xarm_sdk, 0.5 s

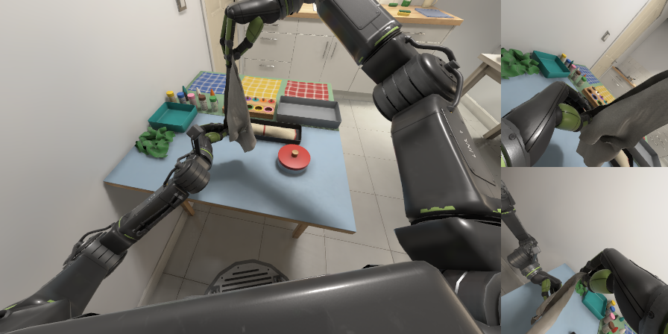R 533 -29 358, -11 42 -90, -4 91 42, 0, tips 14 53 121, 23 54 126, 4 45 124, -13 47 121, -27 49 109. L 538 13 157, 62 -74 -26, -77 -64 1, 3, tips 15 -38 124, 21 -55 125, 4 -55 125, -13 -59 121, -28 -60 110. Base. Camera 97 -11 517, 60 -9 -79, -14 -99 0
right.set_servo_cartesian([533.4, -29.0, 357.7, 154.9, -4.7, -175.5])
right.set_gripper_position(0)
right.move_thumb(13.6, 53.1, 121.0)
right.move_index(22.7, 53.7, 126.4)
right.move_middle(3.8, 44.6, 124.4)
right.move_ring(-12.8, 46.7, 121.2)
right.move_little(-27.4, 48.7, 109.1)
left.set_servo_cartesian([538.2, 13.3, 157.0, 178.5, -75.0, -48.5])
left.set_gripper_position(25)
left.move_thumb(15.0, -37.5, 124.5)
left.move_index(21.0, -55.4, 125.4)
left.move_middle(3.8, -55.3, 125.4)
left.move_ring(-12.7, -58.8, 121.5)
left.move_little(-28.0, -60.4, 109.5)
base.move(0.0, 0.0, 0.0)

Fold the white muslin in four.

right.set_servo_cartesian([533.4, -28.8, 357.7, 155.0, -4.7, -175.4])
right.move_thumb(20.3, 82.6, 101.2)
right.move_index(18.7, 27.6, 114.1)
right.move_middle(5.0, 35.7, 118.5)
right.move_ring(-12.8, 46.6, 121.1)
right.move_little(-27.0, 49.0, 109.0)
left.set_servo_cartesian([538.2, 13.4, 157.0, 178.5, -74.9, -48.5])
left.set_gripper_position(0)
left.move_thumb(14.7, -46.4, 124.3)
left.move_index(21.2, -47.2, 124.5)
left.move_middle(3.7, -47.0, 125.0)
left.move_ring(-12.7, -49.2, 121.6)
left.move_little(-27.7, -49.3, 109.2)
